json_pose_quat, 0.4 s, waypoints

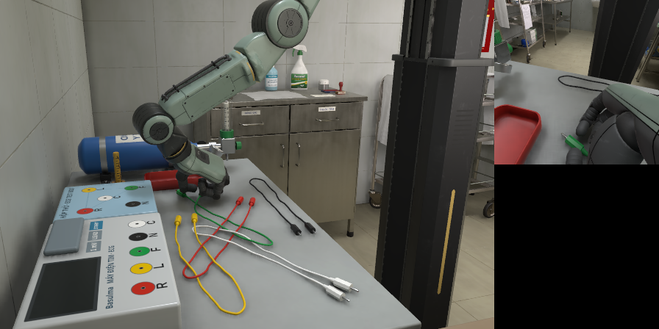R 463 -18 9, 10 -47 -88, -99 -6 -9, 10, tips 23 36 129, 24 77 131, 8 53 89, -13 48 80. Base. Camera 505 1000 385, -15 -95 -29, -99 15 0
{"arm": {"position": [0.463, -0.018, 0.009], "rotation": [0.136, 0.698, -0.672, 0.206], "gripper": 0.010, "thumb": [0.023, 0.036, 0.129], "index": [0.024, 0.077, 0.131], "middle": [0.008, 0.053, 0.089], "ring": [-0.013, 0.048, 0.080]}, "base": [0.000, 0.000, 0.000]}

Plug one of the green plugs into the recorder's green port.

{"arm": {"position": [0.463, -0.017, -0.004], "rotation": [0.136, 0.699, -0.672, 0.205], "thumb": [0.023, 0.035, 0.129], "index": [0.024, 0.078, 0.131]}, "base": [0.001, 0.000, 0.000]}
